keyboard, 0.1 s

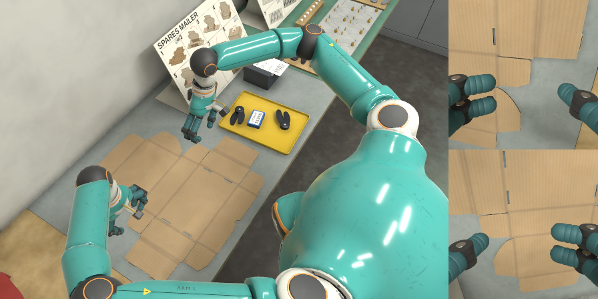R -70 887 745, -7 99 -12, -53 -14 -83, 57, tips 0 -42 142, 12 32 132, -12 32 132. L -252 949 509, 12 98 17, -54 21 -82, 57, tips 0 43 142, 12 -32 132, -12 -32 132. Base. Camera 1881, 0 79 61, 100 1 0

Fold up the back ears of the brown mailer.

R> a3 f16 w15 k1 x7 thumb 0 2 -1 L> a5 f6 w4 x8 thumb 0 -2 -2
